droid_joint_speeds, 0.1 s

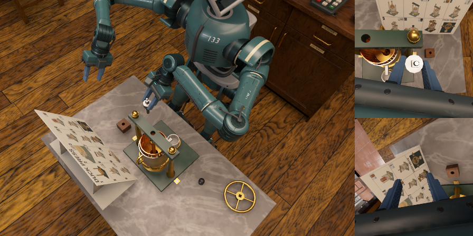R joints 91 58 -82 115 -111 82 159, 511 -242 269, 49 -1 -87, -85 20 -49, 50. L joints 91 26 -78 122 -115 94 79, 431 23 288, 51 -13 -85, -24 -97 1, 33. Torso joints 399. Base. Camera 782 502 1178, -38 -34 -86, -72 70 4

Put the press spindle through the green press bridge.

[-0.01, 0.00, 0.00, 0.00, -0.01, -0.01, 0.00, 0.54, 0.24, 0.52, 0.28, 0.02, 0.46, 0.01, -0.47, 0.75, 0.004, 0.000, 0.000, 0.00]
